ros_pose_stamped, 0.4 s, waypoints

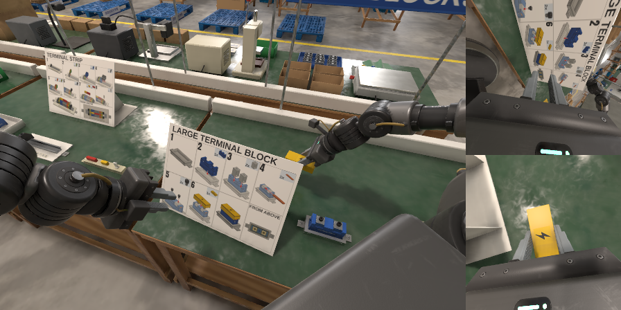R 477 -510 930, 46 26 -85, 50 -87 1, 41. L 431 -37 1082, 14 -63 -77, 17 -75 64, 22. Head -29 46. Camera 121 -39 1511, 61 -33 -72, -48 -88 0
right_pose: {position: {x: 0.4769, y: -0.5104, z: 0.9300}, orientation: {x: -0.928, y: -0.250, z: -0.267, w: 0.067}}
right_gripper: {position: 0.0411}
left_pose: {position: {x: 0.4314, y: -0.0367, z: 1.0820}, orientation: {x: 0.934, y: 0.102, z: 0.035, w: 0.340}}
left_gripper: {position: 0.0223}
head: {pan: -0.500, tilt: 0.799}

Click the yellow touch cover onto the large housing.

right_pose: {position: {x: 0.3325, y: -0.5058, z: 0.9356}, orientation: {x: -0.910, y: -0.308, z: -0.263, w: 0.087}}
right_gripper: {position: 0.0307}
left_pose: {position: {x: 0.4313, y: -0.0367, z: 1.0821}, orientation: {x: 0.934, y: 0.103, z: 0.036, w: 0.340}}
head: {pan: -0.497, tilt: 0.798}
